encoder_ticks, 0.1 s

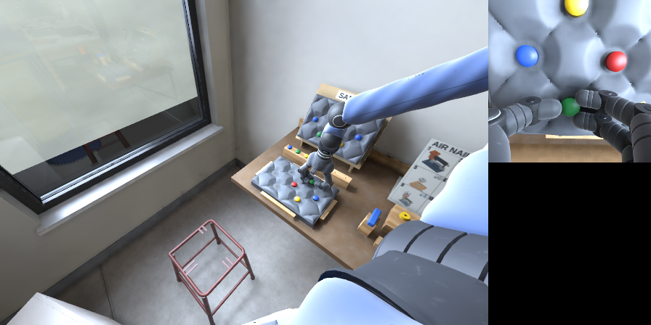R joints -45 111 11 117 -49 -3 105, 538 -576 43, 4 2 -100, 93 36 4, 14, tips 0 -21 158, 15 16 160, -15 15 160. Torso joints 746. Base. Head -25 44. Camera 129 -44 765, 65 -30 -70, -42 -91 0
1538,3310,2168,3383,1490,2013,3247,14,0,-21,158,15,16,160,-15,15,160,746,0,0,2048,1765,2554

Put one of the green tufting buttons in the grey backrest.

1538,3309,2168,3384,1491,2012,3247,15,0,-22,158,15,17,160,-15,16,160,746,0,0,2048,1765,2554
